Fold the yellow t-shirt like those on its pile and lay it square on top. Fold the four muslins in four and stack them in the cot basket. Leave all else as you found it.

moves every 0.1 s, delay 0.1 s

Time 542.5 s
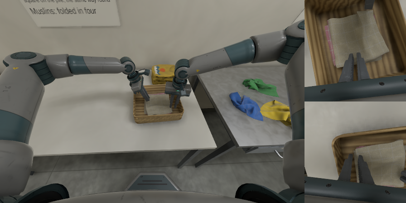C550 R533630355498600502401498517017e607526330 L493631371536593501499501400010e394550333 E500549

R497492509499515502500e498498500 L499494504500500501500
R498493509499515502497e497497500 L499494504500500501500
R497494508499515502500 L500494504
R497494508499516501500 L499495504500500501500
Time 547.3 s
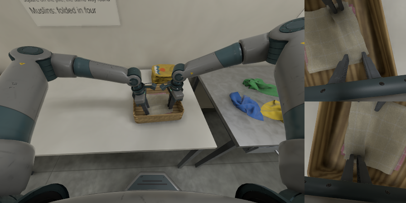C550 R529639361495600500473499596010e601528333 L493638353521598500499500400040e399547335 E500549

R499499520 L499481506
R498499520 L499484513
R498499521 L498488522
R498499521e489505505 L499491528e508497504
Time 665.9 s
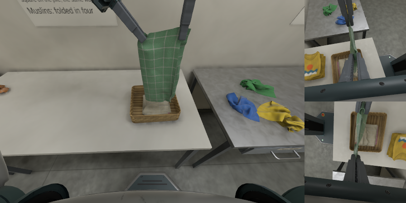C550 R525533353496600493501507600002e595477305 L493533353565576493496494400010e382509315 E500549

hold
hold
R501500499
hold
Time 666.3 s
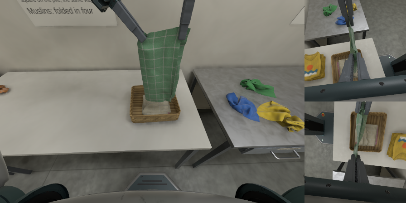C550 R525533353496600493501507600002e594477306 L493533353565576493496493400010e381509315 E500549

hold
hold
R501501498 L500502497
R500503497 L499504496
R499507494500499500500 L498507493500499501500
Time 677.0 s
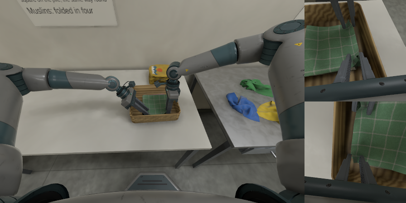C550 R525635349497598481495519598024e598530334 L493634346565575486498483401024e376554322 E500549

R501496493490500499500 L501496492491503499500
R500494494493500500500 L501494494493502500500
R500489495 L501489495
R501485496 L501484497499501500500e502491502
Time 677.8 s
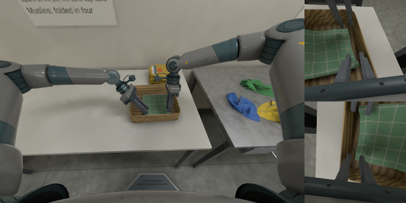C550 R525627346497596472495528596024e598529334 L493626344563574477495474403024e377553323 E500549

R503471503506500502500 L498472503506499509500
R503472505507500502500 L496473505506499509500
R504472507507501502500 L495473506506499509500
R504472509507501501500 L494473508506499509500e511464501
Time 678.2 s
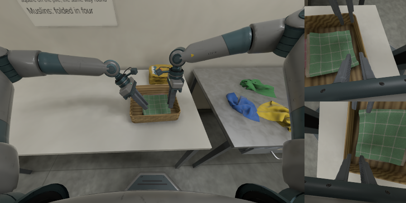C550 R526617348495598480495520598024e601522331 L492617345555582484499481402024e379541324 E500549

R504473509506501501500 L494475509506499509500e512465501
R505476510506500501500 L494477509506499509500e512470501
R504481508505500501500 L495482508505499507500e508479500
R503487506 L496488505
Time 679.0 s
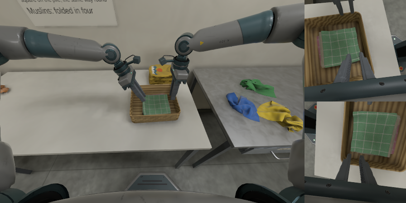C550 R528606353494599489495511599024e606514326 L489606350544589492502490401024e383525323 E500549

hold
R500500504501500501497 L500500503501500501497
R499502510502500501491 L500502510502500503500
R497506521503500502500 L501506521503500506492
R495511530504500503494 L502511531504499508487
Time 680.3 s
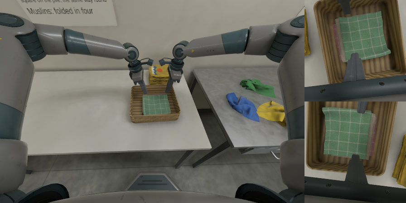C550 R524620378484599498495501600000e601527332 L490620375522597500505499400000e404527335 E500549

R497530513501500501500 L500530514501500504500
R499524505 L501524506
R500518500 L500517500
R500512499 L500512499
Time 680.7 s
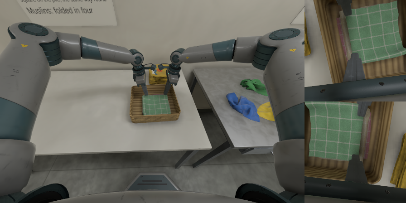C550 R523631384483598499495500600000e598535335 L490631382517598500504500400000e412533338 E500549

R500511499 L499509499
R500510499 L500509499
R500510499 L500509499
R500510499e494505503 L500509499
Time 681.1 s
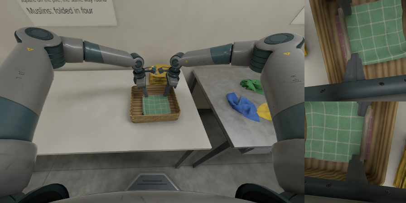C550 R523635384483598499495500600000e598538336 L490635382517598501504500400000e412535338 E500549

R500509499e494505503 L500508499
R500507499 L499506499
L499504499
R500501499
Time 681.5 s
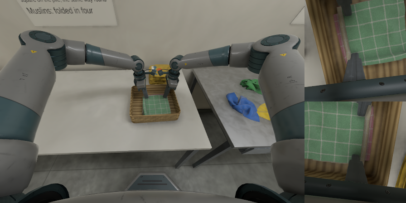C550 R523639384483598499495500600000e597539336 L490638382517598501504500400000e413537339 E500549

hold
L500499499
R500496499 L500496499
R500492499 L500492499
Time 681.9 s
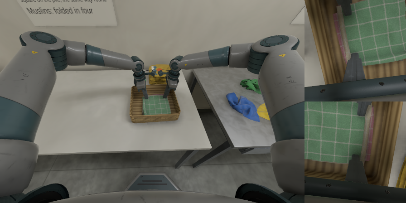C550 R523639384482598499495500600000e597539336 L490639382517598501504500400000e412538339 E500549

R500486499 L500486499
R500481499 L500481498
R500476498 L499477497e500487498
R501472497 L499476493
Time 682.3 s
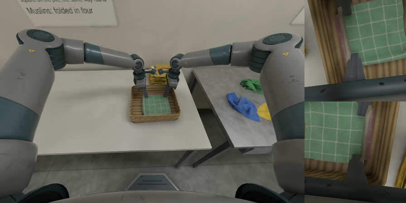C550 R523636384482598499495500600000e597538336 L490635382517598501504500400000e412536338 E500549

R503470494 L498479486
R504470491 L498484480
R504478493 L498491483
R502488495 L499495490
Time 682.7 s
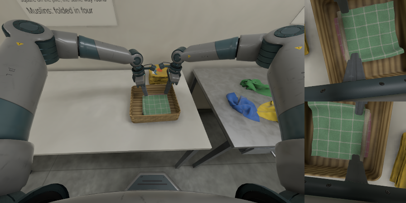C550 R523628383482598500495500600000e600532334 L490629379517598501504501400000e410530337 E500549

hold
hold
hold
hold
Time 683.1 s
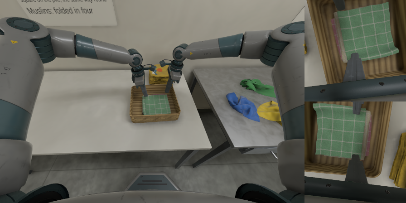C550 R524623382482598499495500600000e601530333 L489627376517598501504500400000e409529336 E500549

hold
R499499499
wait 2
R504491490 L500498483
R509482481 L499497467e494491496
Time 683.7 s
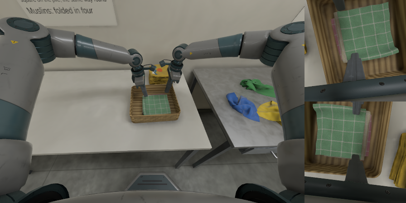C550 R524624382482598499495500600000e601530333 L489627376517598501504500400000e409529336 E500549

R512474474 L499497454e489486493
R513470472 L499497450e493486494
R513469472 L500501450
R513468474 L501504453
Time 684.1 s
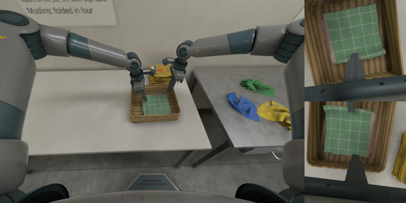C550 R527617375482598500495499600000e607525329 L489627364517598502504501400000e405524334 E500549

R511472479 L501509462
R509478485 L501511472
R506485491e505492494 L500512484
R503491495e500495498 L500512492
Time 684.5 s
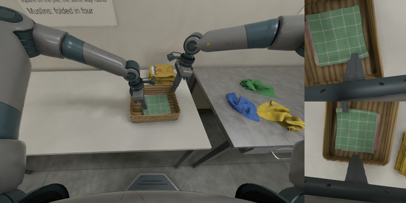C550 R531607368482598500495499600000e613520324 L490629350517598502504501400000e404523333 E500549

L500513497
L500514498
L500513499e506509504
L499512499
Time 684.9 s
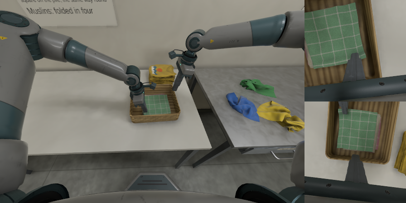C550 R532605367482598500495500600000e614518322 L490634348517598501504500400000e405526334 E500549

L499510499
L499508499
L500505499
hold
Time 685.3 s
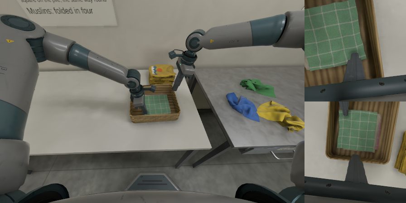C550 R532605367482598499495500600000e614518323 L489638348517598501504500400000e406528335 E500549

L500497499
L500492499
L500486499
L500480499
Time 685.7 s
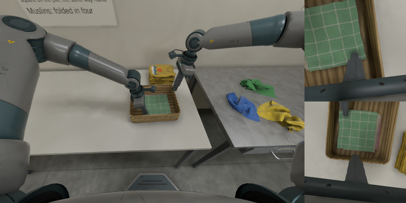C550 R532605366482598499495500600000e614518322 L490638348517598501504500400000e406528335 E500549

R499498498 L499476499
R498498497 L499472499e496484494
R497497496499500499500 L499468499499500497500e487485491
R497497494498500498500 L500464499497500493500e479492489
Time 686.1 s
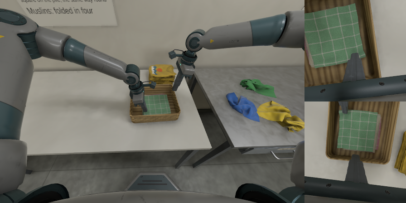C550 R532605366482598499495500600000e614518322 L489631348517598501504500400000e404523333 E500549

R496497492497500497500 L499462500496500489500e467499486
R496497490497500496500 L498462501495500486500e462506484
R495497487497500496500 L498462502495501485500e462510484
R496498486497500496500 L498463503495501485500e463513484
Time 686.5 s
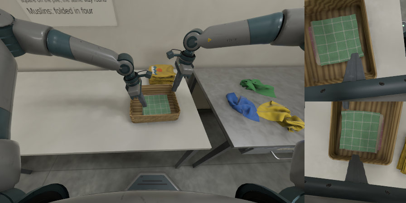C550 R531604364485599496495503600000e611516324 L489618349528596498504496400000e395521329 E500549

R496498486497499497500 L498470503496501487500e473512488
R498499489 L499478502497500491500e480509491
R499499493499500499500 L500488501
L501493499499500498500
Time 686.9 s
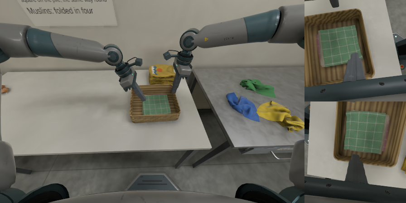C550 R530604360489599493495506600000e609515324 L489608350542590493502491400000e385524324 E500549

L500498499500500499500
R500499499 L500499499
hold
hold
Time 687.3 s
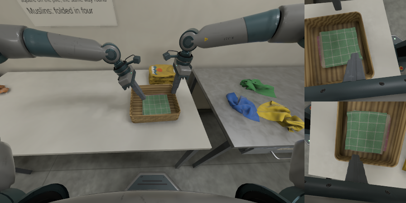C550 R530604359490599493495507600000e609514324 L489606350544589492502490401000e383524323 E500549

B500504500
B500510500
B500517499
B500525499
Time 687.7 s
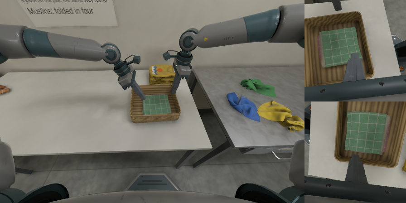C550 R529604359489599493495507600000e608514324 L489606350544590492502490401000e382524323 E500549

B500532499
B500539499
B500545499
B500551499
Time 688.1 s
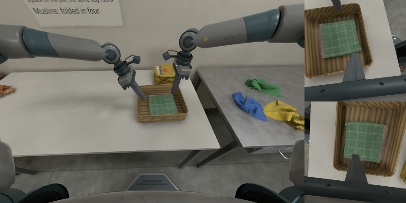C550 R529604359489599493495507600000e608514324 L489606350544589492502490401000e383524323 E500549

B500556499
B500560499
B501564498
B501568498
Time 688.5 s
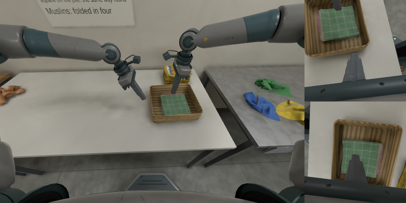C550 R530604359489599493495507600000e608514324 L489606350544589492502490401000e383524323 E500549

B500572498
B500574498
B500575498
B500576499
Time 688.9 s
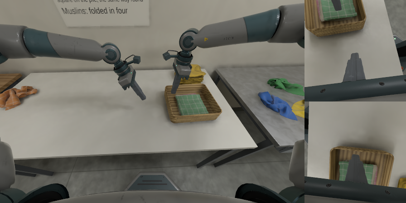C550 R530604359490599493495507600000e609514324 L489606350544589492502490401000e383524323 E500549

B500576499
B501575498
B501573498
B500571498
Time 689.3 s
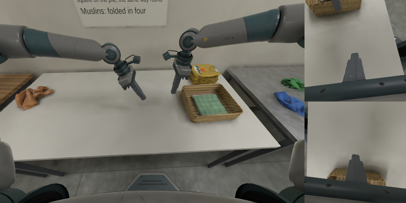C550 R530604359490599493495507600000e609514324 L489606350544589492502490401000e383524323 E500549

B500568498
B500564498
B500560499
B500556499
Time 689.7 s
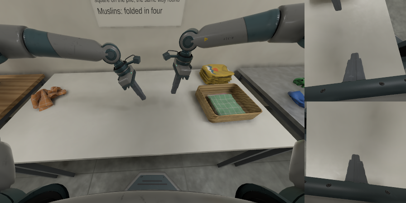C550 R530604359490599493495507600000e609514324 L489606350544589492502490401000e384524323 E500549

B500550499
B500544499
B500538499
B501531499
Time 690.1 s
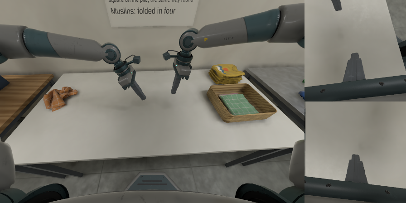C550 R530604359490599493495507600000e610514324 L489606350544589492502490401000e384525323 E500549

B500524499
B500517500
B500510500
hold
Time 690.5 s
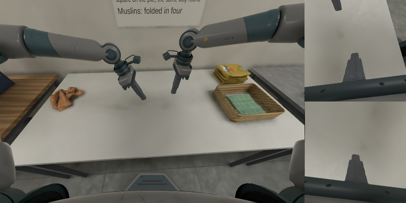C550 R530604359490599493495507600000e609514324 L489606350544589492502490401000e384524323 E500549

hold
hold
hold
hold
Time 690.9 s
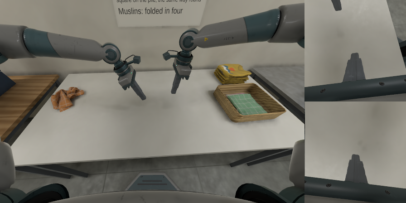C550 R530604359490599493495507600000e609514324 L489606350544589492502490401000e383524323 E500549

L496498499
R499498499500500502500 L492498499500500501510
R499497499500500503500 L484496500501500502506
R498495499500501505510 L475494500501500503500
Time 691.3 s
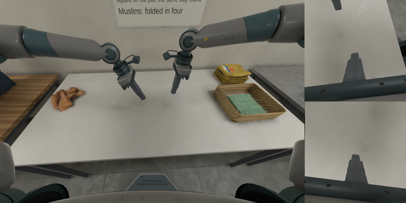C550 R530604359489599493495507600000e609514324 L488606350544589492502490401009e383525323 E500549

R497494500501501507507 L464492501502500504506
R495492500501501509508 L455491501502500506509e477496481
R494491500501501511500 L446490502502501507500e475493477
R493490500501501512504 L439489503502501508504e472493473
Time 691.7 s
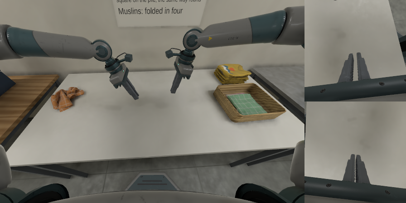C550 R529602360482598494496506600005e613516323 L477604351540591494503492400011e376524317 E500549

R494490500500501513500 L435489503502501508500e471496471
R493489500500501513503 L434490503502500508505e471498470
R494489500500501514500 L434491502502500508500e474499471
R493489500501501514503 L434492502502500509504e475500471
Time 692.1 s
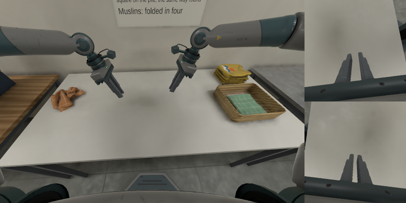C550 R526599360468595494496505600011e620520320 L456601352532595496502495400020e365522307 E500549

R494489500501501514500 L433493502502501509500e477502472
R493489500501501513500 L433494502502501509505e479503473
R493489500501502513500 L433495502502501509500
R493490500501502513505 L433496502502500509503
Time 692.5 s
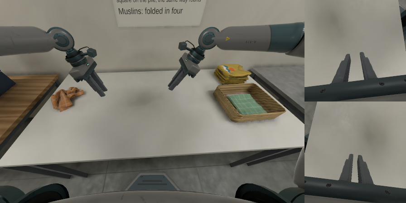C550 R524595361453588496497503600014e626525317 L433598353523597498502498400029e356522296 E500549

R493489500500501514500 L433498503502500508500
R494489500500501514503 L434498503501500507500e484509477
R494489500500501514500 L434499502501500506500e485508476
R494490500501501513500 L433499502500500505504e487509479
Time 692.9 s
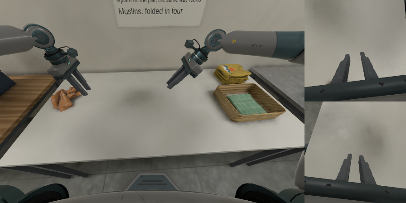C550 R522592361441581497498502600022e631531314 L413597354515599500502500400032e349526286 E500549

R493489500501501513500 L433500502500500505500e488510480
R494490500501501513505 L433500502500500505500e490510483
R494489501501502514500 L433501502500500505500e492508485
R494490501501502514500 L434501502500500505504
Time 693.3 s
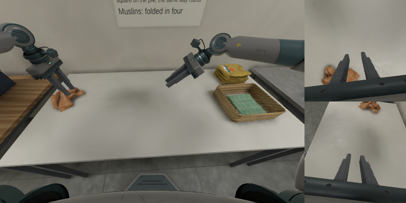C550 R519588361428570498499501600027e636537311 L387598355510600500502500400036e344529278 E500549

R494489500501501513500 L437502502500500505500
R494490499500501512504 L440502501500500505500
R495492500500501511500 L447502501500500505500
R496493500500501510500 L453502501e499502498
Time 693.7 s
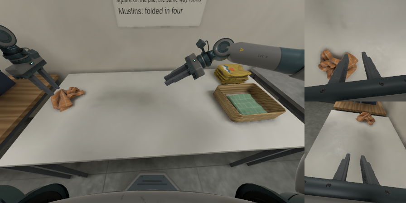C550 R517585362418558500500500600031e639543309 L364598356505600500502500400040e341532273 E500549

R497494500501500508500 L463502501501500504500e500499500
R498494499501500506500 L470502500
R499495499500500504500 L480500500
R499497499500501503500 L487500499
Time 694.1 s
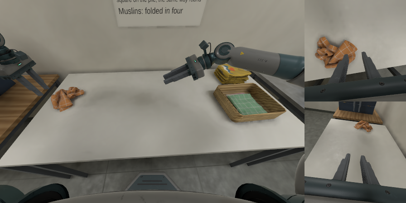C550 R515583362413549501501500600031e640548308 L350600357502600500502500400040e341533271 E500549

R500498499 L494499500500500501500
hold
hold
hold
